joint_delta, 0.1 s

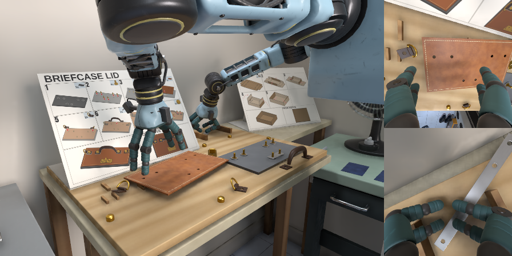R joints 84 10 -113 61 -107 55 -2, 624 -67 22, 38 -4 -92, -40 -91 -12, 12, tips 18 -14 109, 19 14 109, -19 15 110, -19 -14 109. L joints 69 90 -85 126 -93 71 -44, 360 327 93, 3 -14 -99, 20 -97 15, 112, tips 19 66 131, 19 -66 131, -19 -65 131, -19 66 131. Torso joints 721. Base. Camera -135 660 314, 72 -64 -26, -67 -75 -1

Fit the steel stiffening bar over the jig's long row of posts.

R500501508516515534565501t500500500i500500500m500502502r500500501 Lt500500500i500500500m500500500r500500500 B500500500
